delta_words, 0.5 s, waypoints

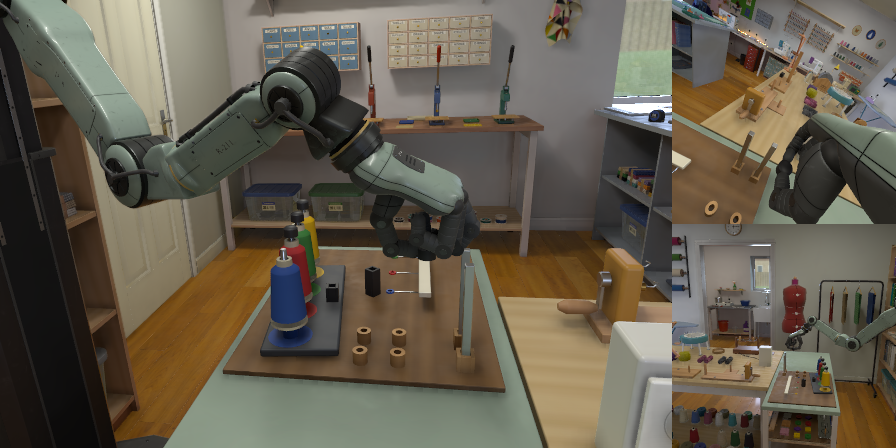R 106 238 565, 9 98 15, 98 -6 -21, 9, tips 23 36 128, 24 74 131, 8 54 78, -13 50 69. Camera 1282, -1 31 95, 100 4 0

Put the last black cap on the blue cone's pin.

R left 104 up 20 away 47 ccw 5 tipleft 1 close 4t500502499i500497498m500500500r500500500
